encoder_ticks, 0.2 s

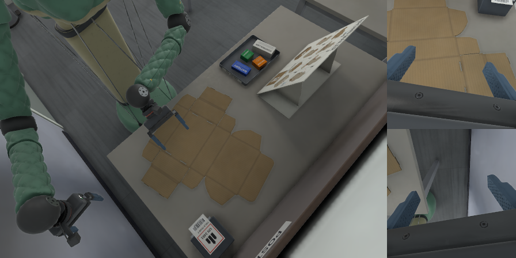R joints 4 36 17 105 37 -116 -5, 601 -630 202, 0 0 -100, 0 -100 0, 110. L joints 24 4 -65 101 -23 -78 52, 660 -236 156, 80 -12 -58, -22 -97 -11, 110. Torso joints 857. Base. Camera 941 -374 929, -29 25 -93, 80 59 -9
2092,2454,2237,3244,2463,733,1995,110,2321,2092,1311,3200,1790,1158,2638,110,857,0,0,2048

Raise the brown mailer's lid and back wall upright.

2093,2454,2237,3244,2463,733,1995,110,2313,2085,1315,3207,1820,1084,2693,110,857,0,0,2048
